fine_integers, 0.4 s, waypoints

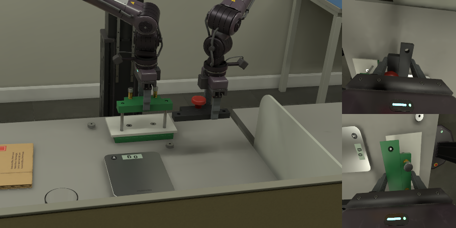R 397 -26 125, 0 0 -100, -100 0 0, 62. L 537 146 155, 0 0 -100, 100 0 0, 59. Base. Camera 1964 -408 917, -85 26 -46, 26 96 7
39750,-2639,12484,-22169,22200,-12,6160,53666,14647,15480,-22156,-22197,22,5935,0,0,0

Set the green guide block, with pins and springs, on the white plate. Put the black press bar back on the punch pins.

39724,-2694,7563,-22213,22169,3,5161,53636,14638,15556,-22189,-22213,17,4941,-2,26,1
